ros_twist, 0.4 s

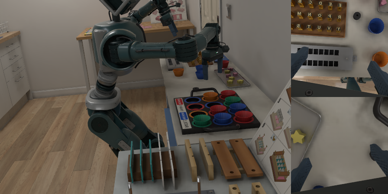R 465 -134 931, 0 0 -100, -71 -71 0, 108. L 336 299 1069, 37 -6 -93, -16 -99 1, 110. Base. Camera 174 -1610 1403, -3 94 -35, 100 -1 -10

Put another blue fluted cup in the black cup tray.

right_twist: {linear: {x: -0.035, y: 0.234, z: 0.000}, angular: {x: 0.00, y: 0.00, z: 0.00}}
right_gripper: {position: 0.108}
left_twist: {linear: {x: 0.000, y: 0.000, z: 0.000}, angular: {x: 0.00, y: 0.00, z: 0.00}}
left_gripper: {position: 0.110}
cmd_vel: {linear: {x: 0.000, y: 0.000}, angular: {z: 0.000}}
